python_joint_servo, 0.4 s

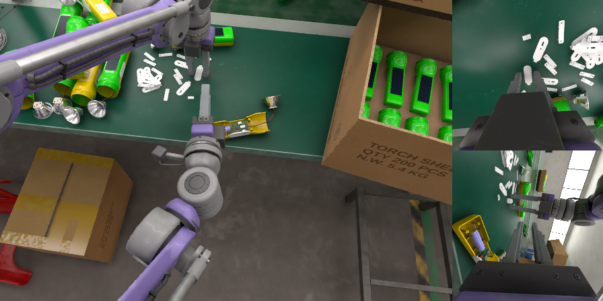R joints -42 58 126 71 34 6, 470 486 102, 23 95 -22, 2 22 97, 18. L joints 40 55 107 5 84 -153, 476 618 15, 0 0 -100, -92 38 0, 27. Torso joints 277. Camera 412 106 677, 11 39 -91, 97 -23 2
right.servo_j([-0.741, 1.013, 2.201, 1.232, 0.593, 0.112])
right.gripper.move(0.018)
left.servo_j([0.702, 0.962, 1.875, 0.093, 1.459, -2.672])
left.gripper.move(0.027)
torso.move(0.277)

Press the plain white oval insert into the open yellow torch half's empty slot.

right.servo_j([-0.741, 1.015, 2.200, 1.231, 0.593, 0.114])
left.servo_j([0.701, 0.974, 1.885, 0.093, 1.460, -2.672])
